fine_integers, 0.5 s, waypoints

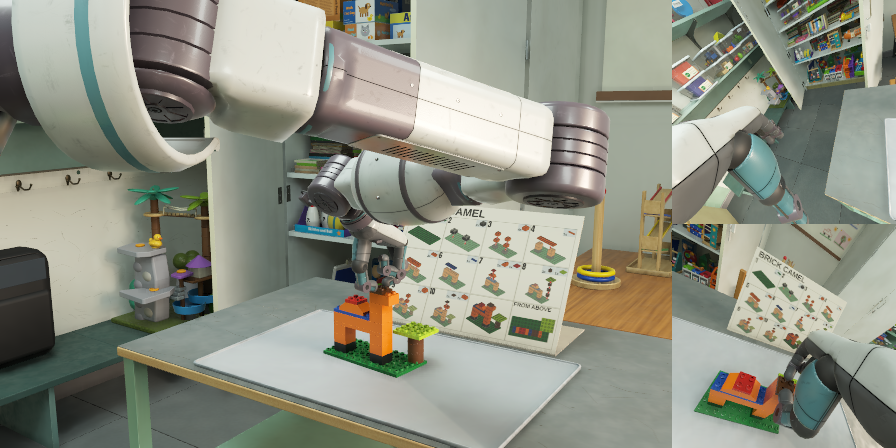R 710 -289 154, 5 1 -100, 77 -63 3, 7, tips 24 39 131, 27 77 134, 9 56 79. L 680 238 465, 0 0 -100, -93 -37 0, 119, tips 22 14 152, 30 -130 154, 6 -130 154. Camera -559 -514 522, 96 23 -18, 24 -97 -1
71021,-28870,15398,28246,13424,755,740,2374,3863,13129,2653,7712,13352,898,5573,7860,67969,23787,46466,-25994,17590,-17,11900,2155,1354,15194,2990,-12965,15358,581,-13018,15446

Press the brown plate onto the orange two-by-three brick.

71086,-28837,15881,28260,13481,547,879,2376,3780,13157,2652,7760,13326,893,5577,7938,68313,23627,46519,-25987,17588,3,11900,2155,1353,15195,2991,-12965,15358,581,-13018,15446
